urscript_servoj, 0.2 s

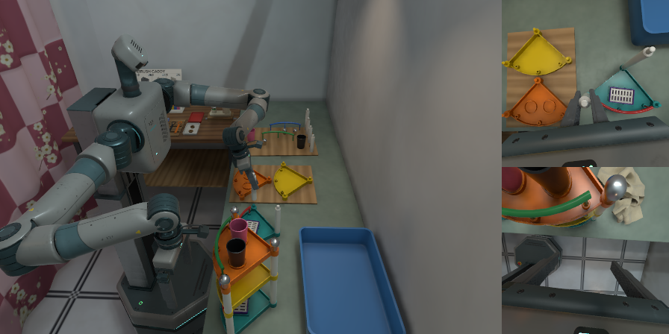R joints 82 96 -71 117 95 -99 22, 384 -581 255, 0 0 -100, 0 -100 0, 128. L joints 82 14 -90 119 66 -100 113, 517 -9 149, 30 7 -95, 18 -98 -1, 21. Torso joints 753. Base. Camera 668 -1092 1031, -12 80 -59, 99 14 -2
servoj([1.4282, 1.6704, -1.2429, 2.0375, 1.6651, -1.7309, 0.3780]) # right
rq_move(0) # right
servoj([1.4334, 0.2459, -1.5755, 2.0771, 1.1467, -1.7399, 1.9782]) # left
rq_move(214) # left
set_torso([0.753])
set_base([0.000, 0.000, 0.0000])

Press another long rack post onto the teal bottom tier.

servoj([1.4191, 0.2406, -1.5852, 2.0744, 1.1266, -1.7320, 1.9819]) # left
rq_move(255) # left
set_base([0.000, 0.000, -0.0001])
